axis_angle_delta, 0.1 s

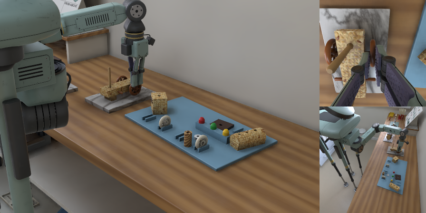R 673 242 75, 0 0 -100, 9 -100 0, 9. Base. Camera -169 -967 632, 56 72 -41, 79 -62 1

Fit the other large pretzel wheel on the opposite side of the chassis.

position: 0.0 0.0 0.0; gripper: 1.2
